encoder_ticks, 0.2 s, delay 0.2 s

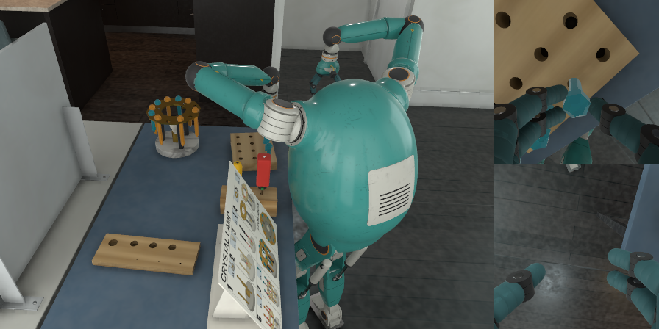R joints 113 80 -82 129 108 -84 2, 361 -199 216, 0 0 -100, 34 94 0, 58, tips 0 -38 145, 12 37 147, -12 36 147. L joints 104 47 -87 116 -89 76 18, 386 54 100, 1 0 -100, 30 -95 0, 19, tips 0 19 146, 12 -16 147, -12 -17 147. Torso joints 456. Base. Camera -744 786 933, 69 -40 -60, -48 -87 2
3328,2954,1117,3517,3278,1097,2075,58,0,-38,145,12,37,147,-12,36,147,3234,2584,1062,3365,1035,2918,2248,19,0,19,146,12,-16,147,-12,-17,147,456,0,0,2048

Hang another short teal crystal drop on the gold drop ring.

3328,2954,1117,3517,3278,1097,2075,58,0,-38,145,12,37,147,-12,37,147,3241,2588,1068,3367,1045,2924,2247,0,0,-2,135,12,2,139,-12,-2,140,456,0,0,2048
